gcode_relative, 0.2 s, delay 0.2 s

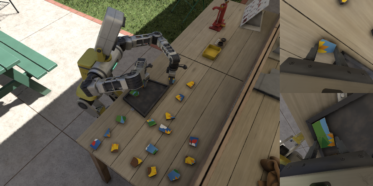R 269 86 35, 0 0 -100, 96 -29 0, 54. L 466 212 23, 0 0 -100, 12 -99 0, 51. Base. Camera 617 -871 1173, -22 59 -78, 94 35 0

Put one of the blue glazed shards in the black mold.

T1 G91 G1 X4.4 Y-9.0 Z14.6 A-0.1 B0.0 C-1.7 S54.3
T2 G91 G1 X-1.8 Y-1.6 Z17.7 A0.0 B0.1 C3.4 S43.0
